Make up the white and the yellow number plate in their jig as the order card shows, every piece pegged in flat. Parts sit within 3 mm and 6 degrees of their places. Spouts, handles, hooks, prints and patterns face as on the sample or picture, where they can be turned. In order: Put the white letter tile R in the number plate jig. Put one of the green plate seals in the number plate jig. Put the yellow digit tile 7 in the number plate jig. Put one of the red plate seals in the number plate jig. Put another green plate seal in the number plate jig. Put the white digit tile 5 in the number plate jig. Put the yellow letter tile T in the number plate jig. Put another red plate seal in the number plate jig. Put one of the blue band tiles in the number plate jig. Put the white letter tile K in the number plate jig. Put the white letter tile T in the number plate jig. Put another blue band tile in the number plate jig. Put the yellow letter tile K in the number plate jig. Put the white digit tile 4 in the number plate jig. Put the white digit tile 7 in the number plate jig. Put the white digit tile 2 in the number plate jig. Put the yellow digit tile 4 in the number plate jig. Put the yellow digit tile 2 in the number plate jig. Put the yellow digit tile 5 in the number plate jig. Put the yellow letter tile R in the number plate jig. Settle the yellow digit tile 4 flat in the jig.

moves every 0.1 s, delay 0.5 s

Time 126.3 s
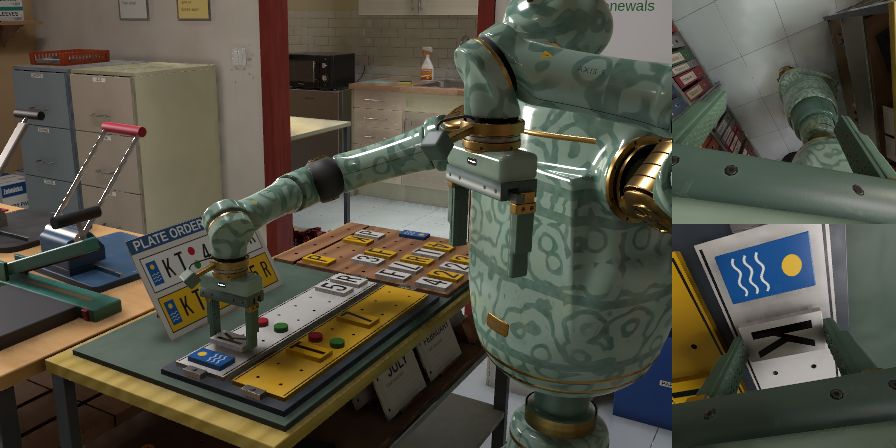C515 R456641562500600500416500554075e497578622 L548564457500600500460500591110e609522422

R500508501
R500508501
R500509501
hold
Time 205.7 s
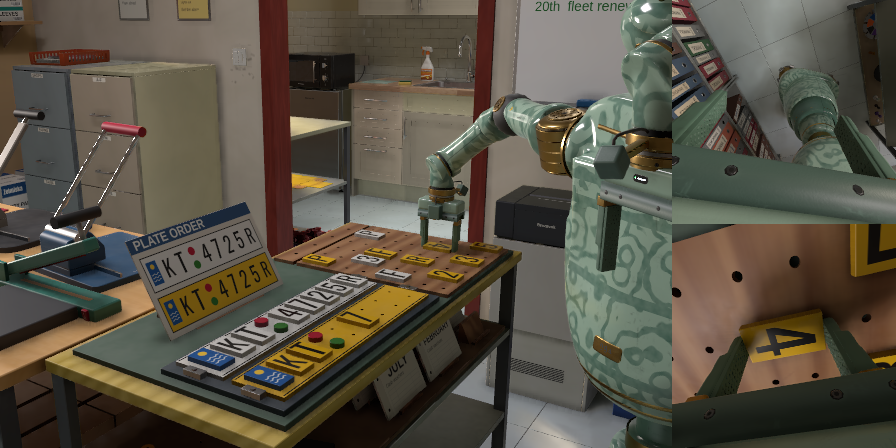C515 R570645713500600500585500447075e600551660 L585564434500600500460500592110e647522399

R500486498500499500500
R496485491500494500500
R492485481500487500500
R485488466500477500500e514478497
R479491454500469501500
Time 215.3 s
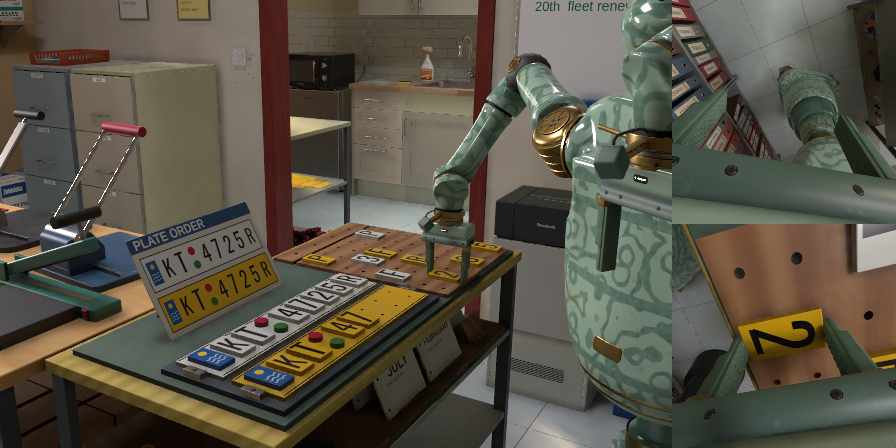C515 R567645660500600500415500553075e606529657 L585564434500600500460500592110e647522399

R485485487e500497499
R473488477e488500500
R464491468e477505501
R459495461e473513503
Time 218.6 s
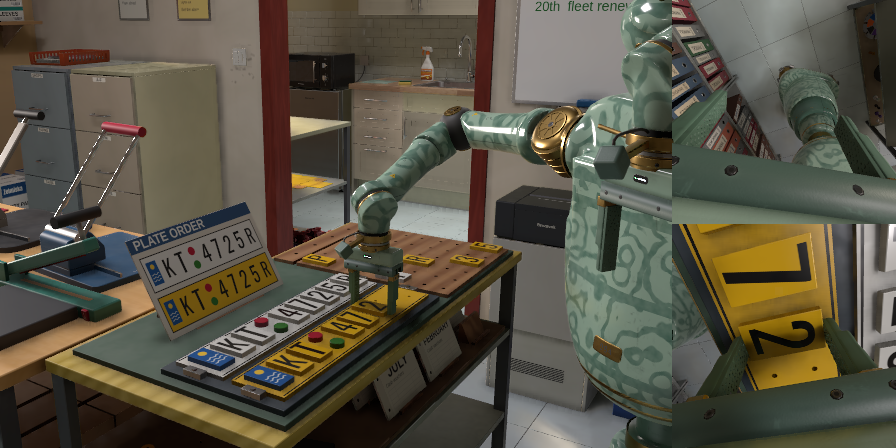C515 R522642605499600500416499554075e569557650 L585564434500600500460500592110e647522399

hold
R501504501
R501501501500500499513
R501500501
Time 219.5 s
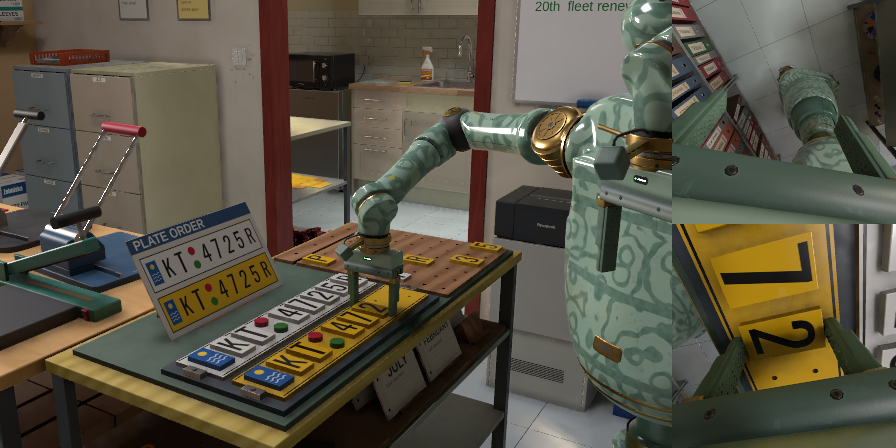C515 R522643605500600500416500554088e569557650 L585564434500600500460500592110e647522399

R501491501
R502489502
R506488509
R510488519500500500503
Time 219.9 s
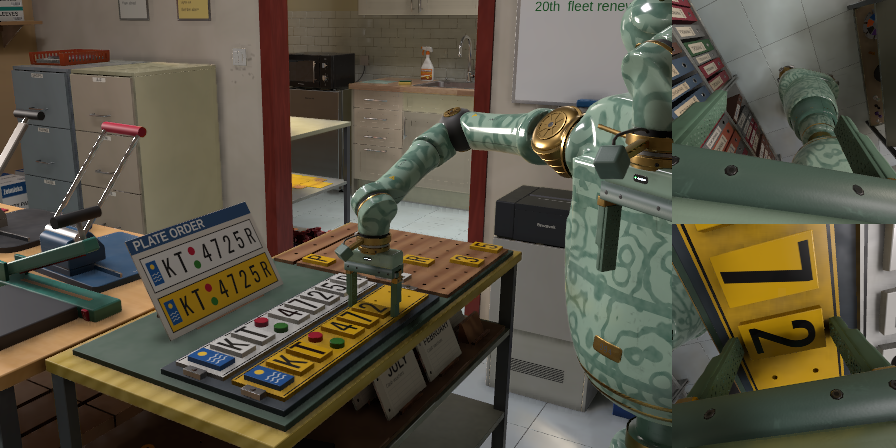C515 R522643605500600500416500554088e569557650 L585564434500600500460500592110e647522399

R519491532
R527494544e533467511
R531497551
R533499553
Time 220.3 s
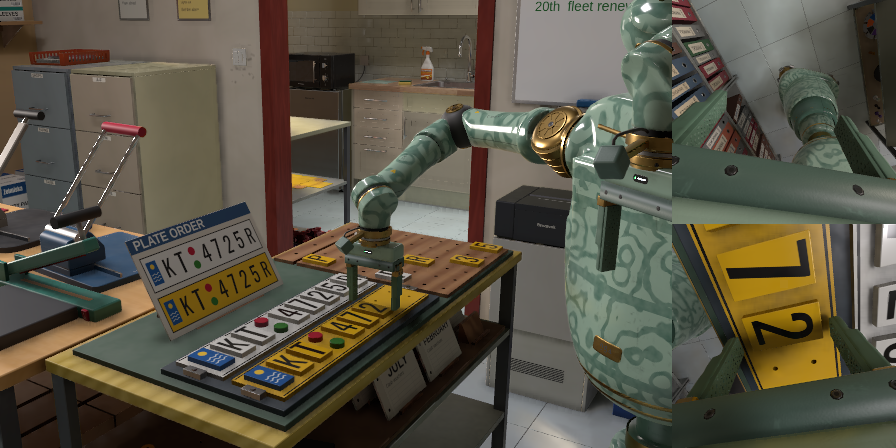C515 R522639606500600500416500554088e570556651 L585564434500600500460500592110e647522399

R535500555500501500500
R535500555
R535500554e533481500
R536500553
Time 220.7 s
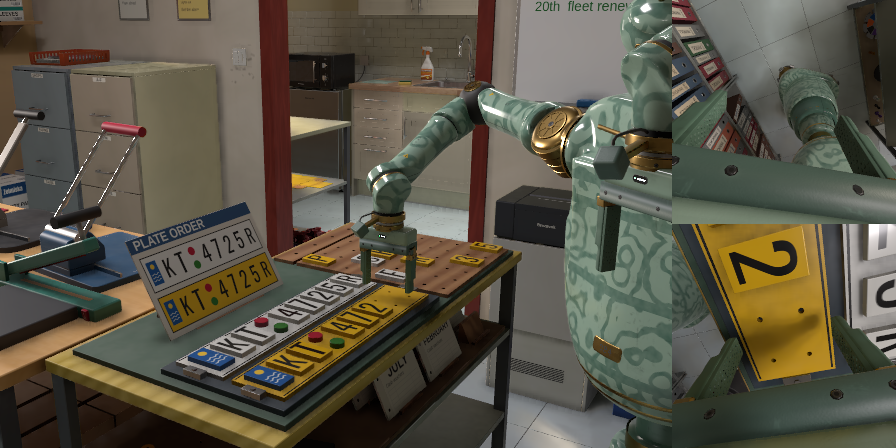C515 R531635621500600500416500553091e580544655 L585564434500600500460500592110e647522399

R537500553
R538500552501500501500
R538500551
R539500551e527506500
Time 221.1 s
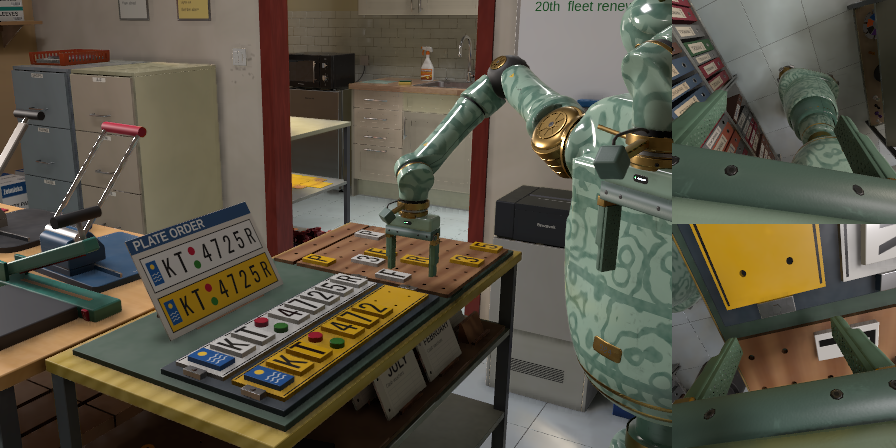C515 R547635645500600500416500554091e595530656 L585564434500600500460500592110e647522399

R540500551e527511501
R540500551
R541501550
R541502549
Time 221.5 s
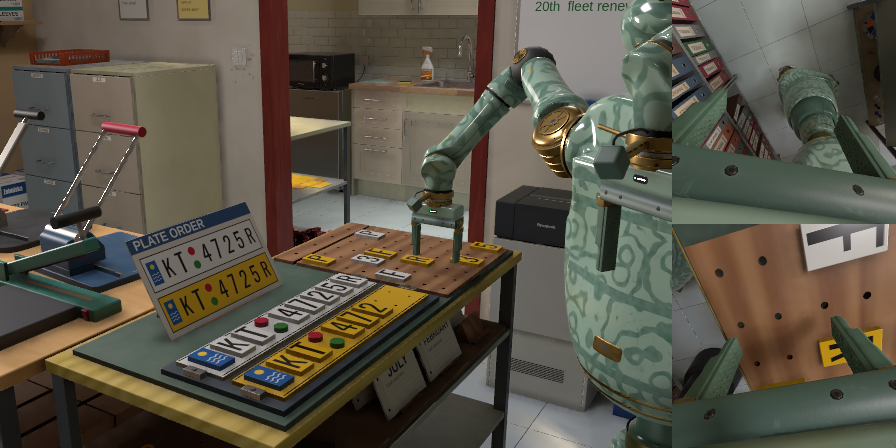C515 R563635668499600500416499554091e608526656 L585564434500600500460500592110e647522399

R539504546501499500500
R535507541
R526508529
R516509518
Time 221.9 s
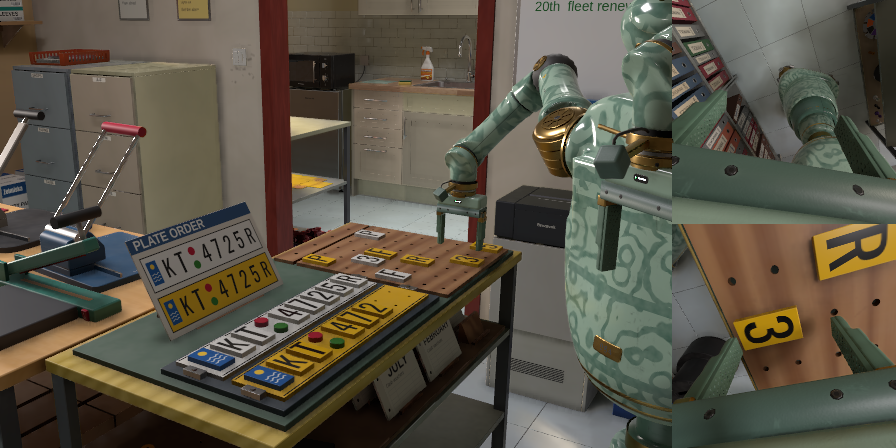C515 R581635691500600500416500554091e619530656 L585564434500600500460500592110e647522399

R507507509
R501505503
R500502501
hold
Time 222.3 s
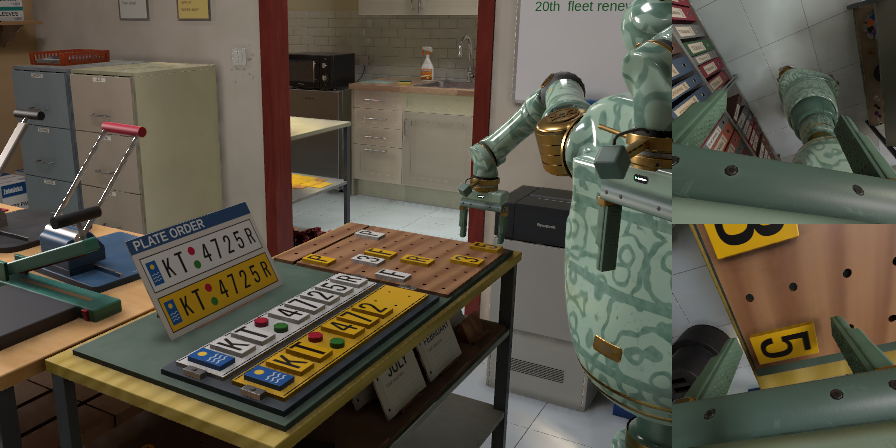C515 R596637707499600499416500554091e625539657 L585564434500600500460500592110e647522399

hold
hold
hold
hold
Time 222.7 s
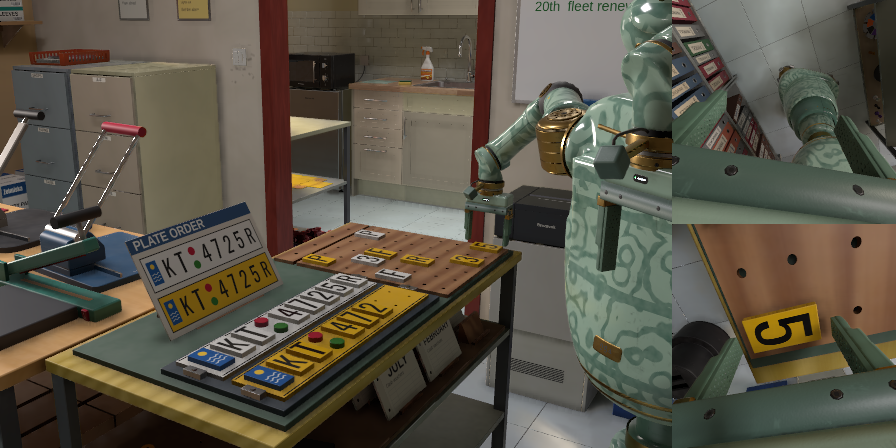C515 R600640712500600500416500554091e624544658 L585564434500600500460500592110e647522399

R500500499
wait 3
R501503500
R502506500500499500500
R501507500
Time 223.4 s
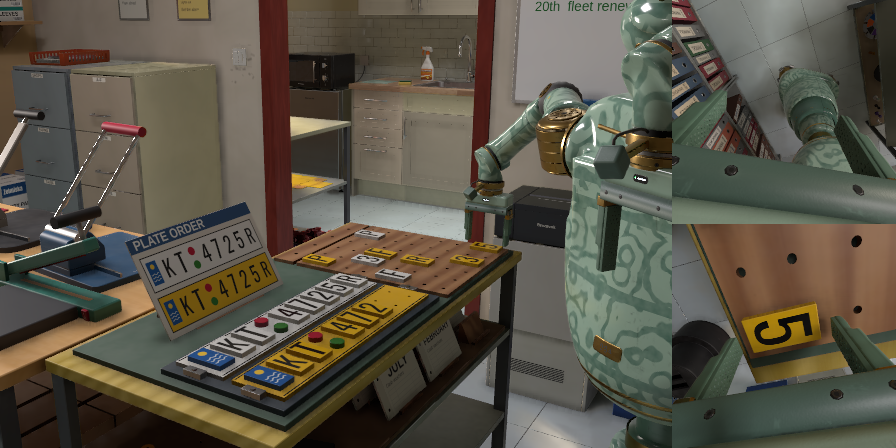C515 R601640712500600500416500554091e624544658 L585564434500600500460500592110e647522399

R500507500
R500506499
R500504499500500500460
R500501500500500500460
R500500500500500500460
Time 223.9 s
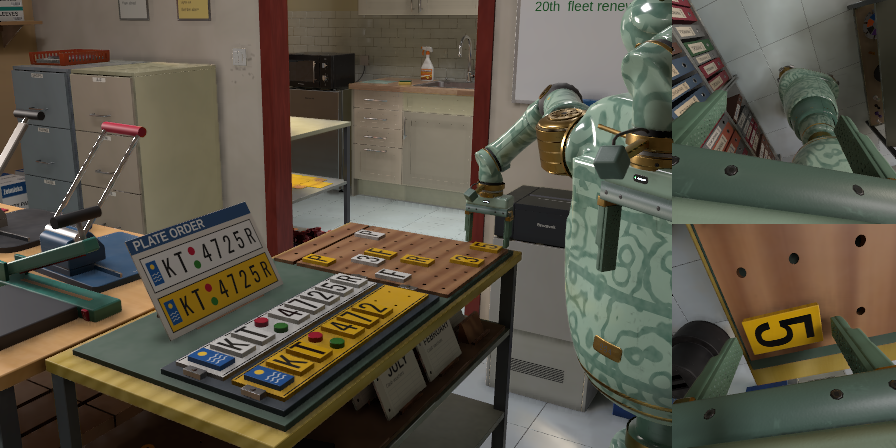C515 R601642712500600500415500553091e624545658 L585564434500600500460500592110e647522399

R500500500500500500490
R500499500500500500490
R500497500500500500490
R501494500
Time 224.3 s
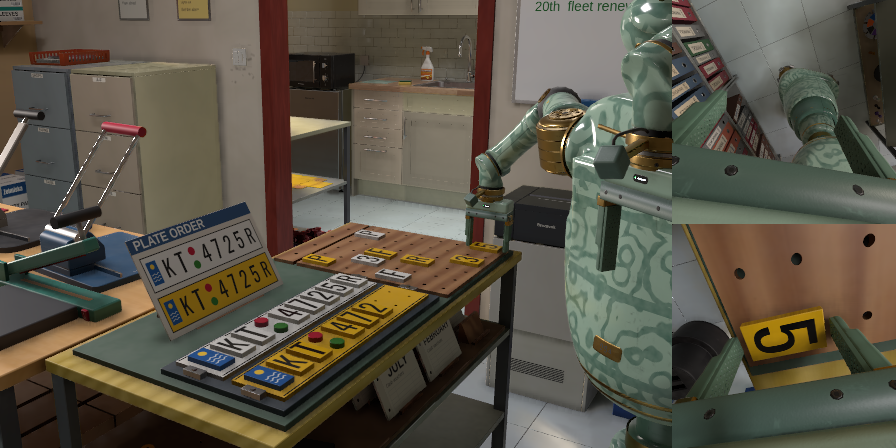C515 R601644712500600500415500553075e624547658 L585564434500600500460500592110e647522399

R500490500
R499486498
R494485492
R486486484e504482496
R475488472
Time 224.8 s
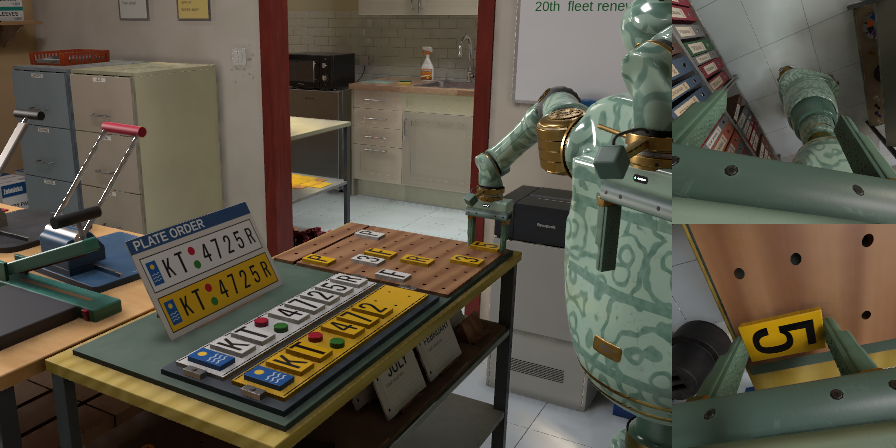C515 R601644712500600500415500553075e624547658 L585564434500600500460500592110e647522399

R466491462
R461495455
R459499451
R459500449499500500500e480486499
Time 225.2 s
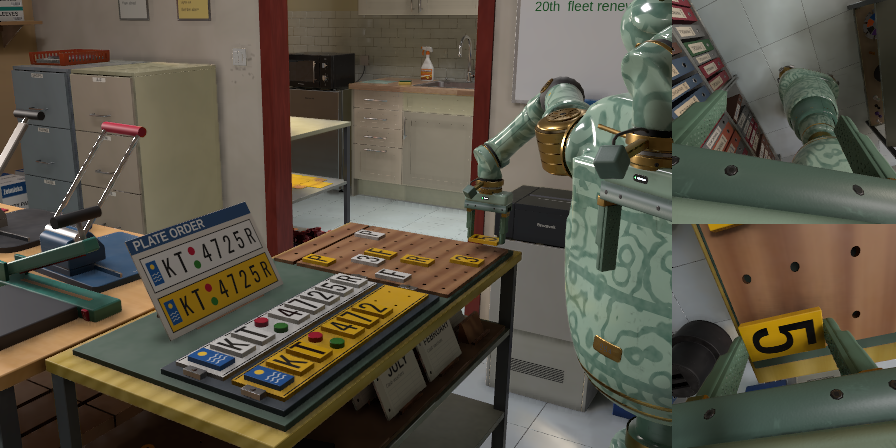C515 R599638710500600500415500553075e625542658 L585564434500600500460500592110e647522399

R459500449e478490500
R460499449499501500500e475492500
R461499448e473495500
R462500447e472499500
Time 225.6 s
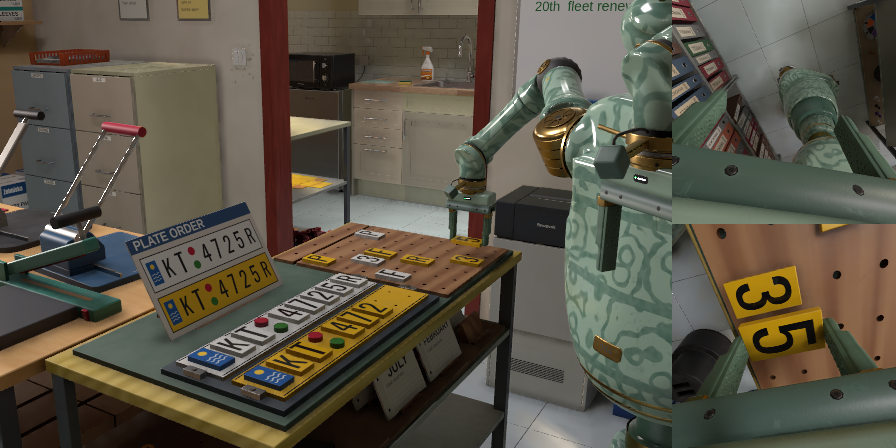C515 R584635693500600501415500553075e622531656 L585564434500600500460500592110e647522399

R462500447e471502500
R463499447e472508501
R464499447e473514502
R465499446e472520502
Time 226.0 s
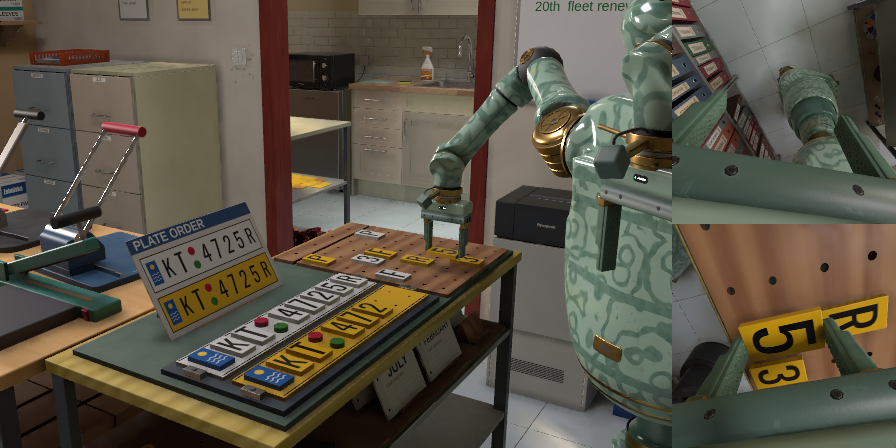C515 R565635671500600500415500553075e612526656 L585564434500600500460500592110e647522399

R466501446
R468503449
R472505454
R481506466
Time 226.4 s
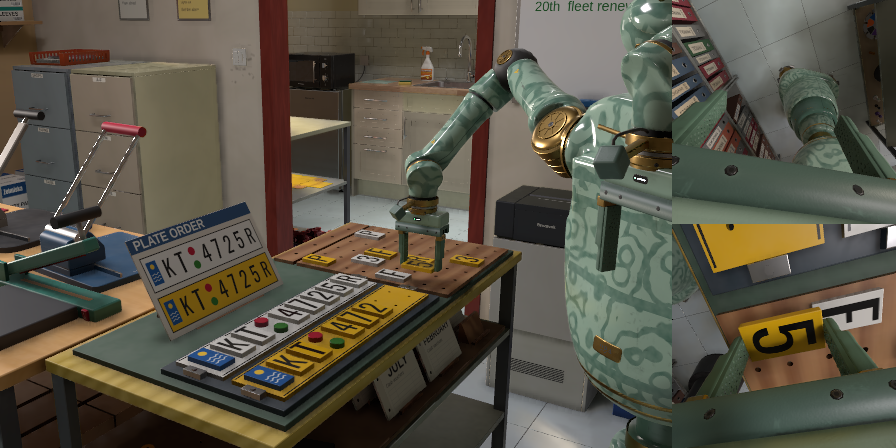C515 R549635647500600500415500553075e599527656 L585564434500600500460500592110e647522399

R488507479500500500500
R494506490
R498504497
R500502500
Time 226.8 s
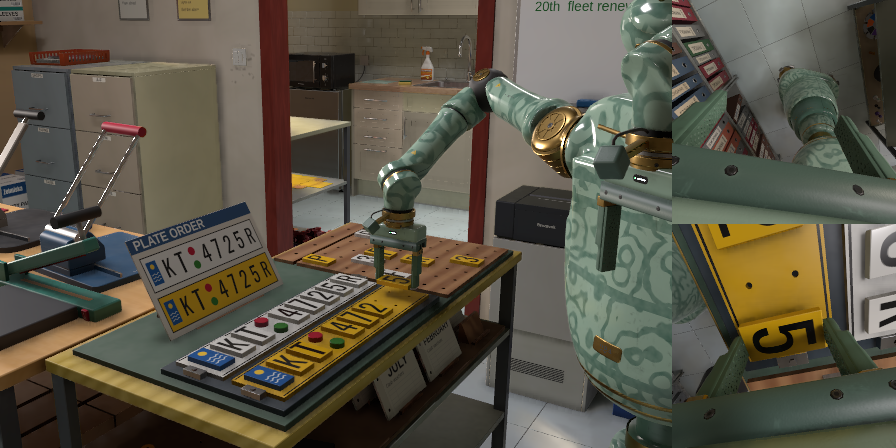C515 R534636624500600500416499554075e585537656 L585564434500600500460500592110e647522399

hold
hold
hold
R501501500
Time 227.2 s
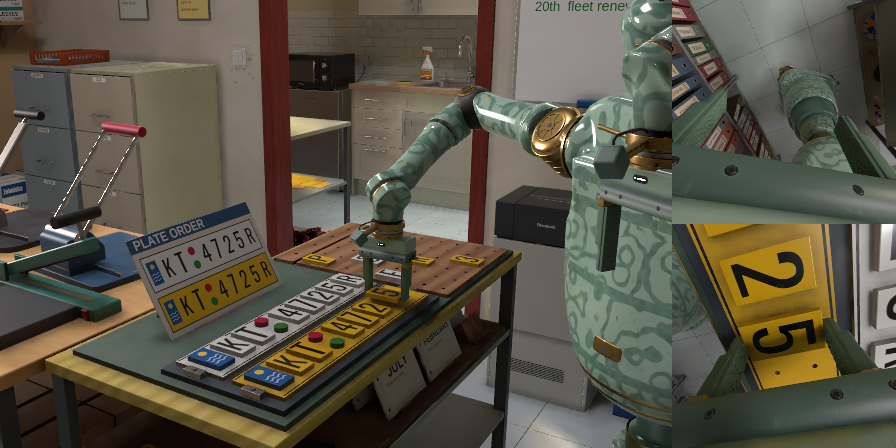C515 R529639616500600501416499554075e577546654 L585564434500600500460500592110e647522399

R501502501500499500500
R501502501
R501502501
R500504500
R500505500
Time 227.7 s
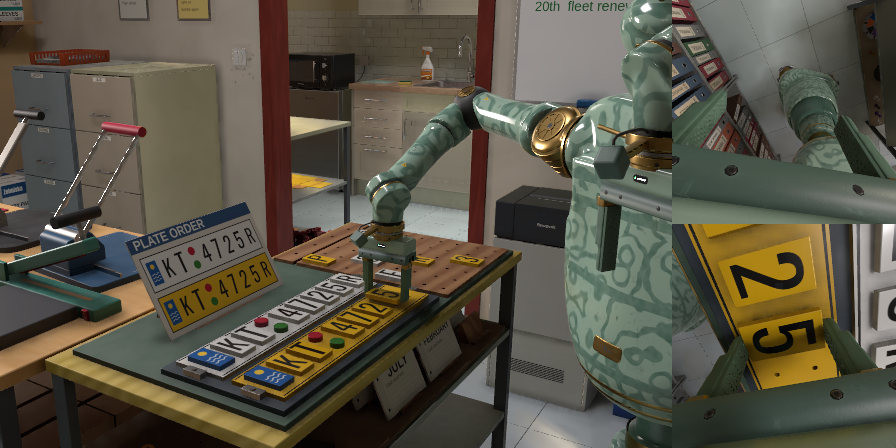C515 R529640616500600500416499554075e577546654 L585564434500600500460500592110e647522399

R501506500
R501507500
R501508500
R501508500
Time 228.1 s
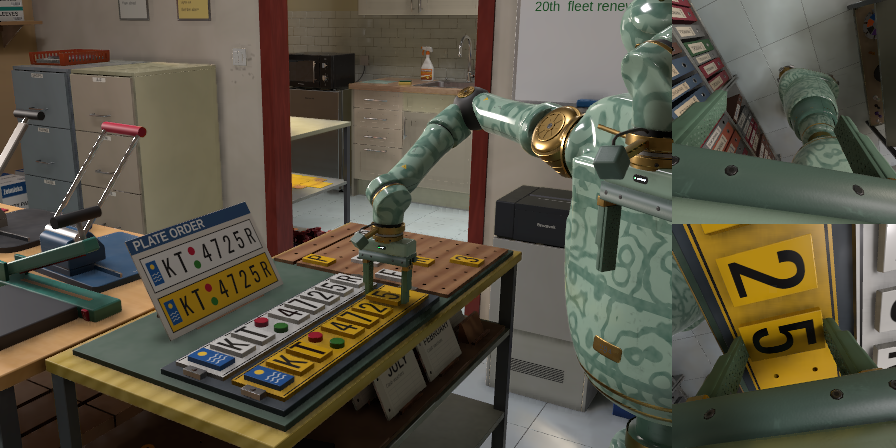C515 R529641616500600500415499553075e577547654 L585564434500600500460500592110e647522399

hold
hold
R501504500
R501501500499500499513
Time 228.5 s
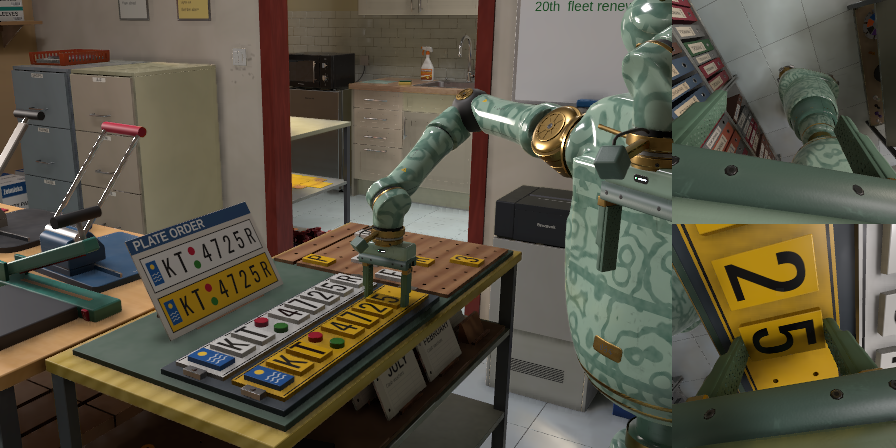C515 R529642616499600501415499553075e576548654 L585564434500600500460500592110e647522399

R501500500
hold
hold
hold
R500497500
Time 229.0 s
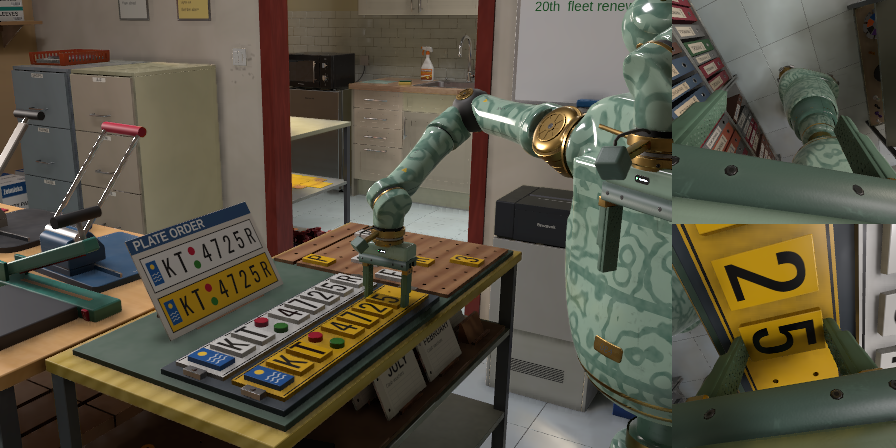C515 R529642616499600501415499553075e576548654 L586564434500600500460500592110e647522399

R500495500
R501491501
R502489503
R504488509
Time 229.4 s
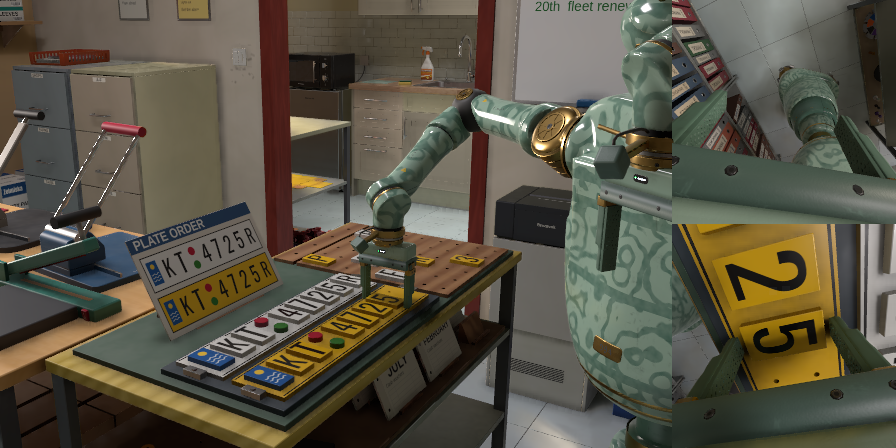C515 R529643616500600500415500553088e576548654 L585564434500600500460500592110e647522399

R507489519500500500503
R512491534
R516494547
R518497555e527479503
